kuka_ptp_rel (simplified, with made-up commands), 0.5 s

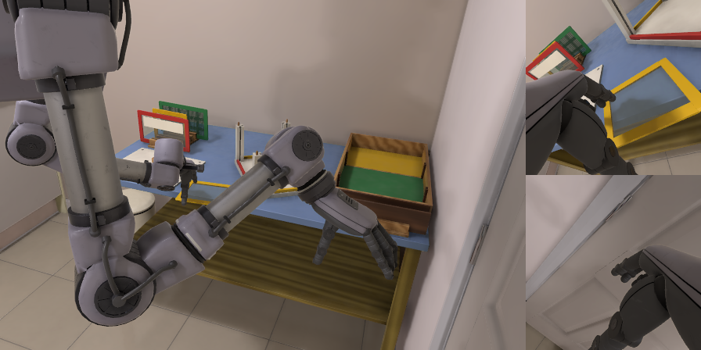R joints -5 12 127 158 92 -149, 420 -296 225, -2 -20 -98, 80 -59 11, 96, tips 15 -12 123, 26 105 124, 5 106 125, -16 106 122, -40 102 103. L joints -25 -4 94 -52 -57 86, 286 350 46, 5 11 -99, -44 -89 -13, 96, tips 15 12 123, 26 -104 125, 5 -106 125, -16 -106 122, -40 -102 103. Torso joints 706. Base. Camera 46 -731 673, 37 81 -46, 92 -40 4

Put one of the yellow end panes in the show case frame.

R: PTP_REL {A1 -0.03, A2 0.05, A3 0.03, A4 0.03, A5 0.02, A6 0.02}
L: PTP_REL {A1 -1.58, A2 -2.89, A3 -8.80, A4 -27.35, A5 5.83, A6 20.93}
L: GRIP(73.7)
L: SET_thumb({thumb_x 0.2, thumb_y -17.8, thumb_z 1.5})
L: SET_index({index_x -1.8, index_y 15.3, index_z 0.1})
L: SET_middle({middle_x 0.0, middle_y 14.1, middle_z 0.0})
L: SET_ring({ring_x 1.3, ring_y 13.3, ring_z 0.5})
L: SET_little({little_x 2.7, little_y 9.7, little_z 4.7})
